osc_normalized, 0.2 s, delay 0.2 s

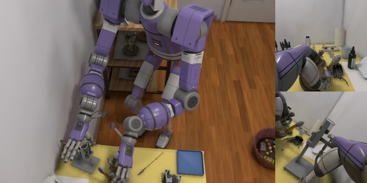R 649 -26 723, 46 17 -87, 84 23 49, 96, tips 47 -31 111, 26 149 89, 4 153 102, -18 145 97. L 659 162 741, 61 -20 -76, -63 -71 -32, 61, tips 15 -10 123, 20 -86 125, 4 -86 125, -13 -98 121. Base. Camera 1001 507 1827, -54 -35 -76, -54 84 0

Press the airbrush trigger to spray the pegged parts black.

[0.000, 0.000, 0.000, 0.000, 0.000, 0.000, -1.00, 0.000, 0.000, 0.000, 0.000, 0.000, 0.000, 0.000, 0.000, 0.000, 0.000, 0.000, 0.000, -0.006, 0.001, -0.007, 0.001, -0.012, 0.023, 0.03, 0.000, 0.000, 0.000, 0.000, 0.000, 0.000, 0.000, 0.000, 0.000, 0.000, 0.000, 0.000, 0.000, 0.000, 0.000]
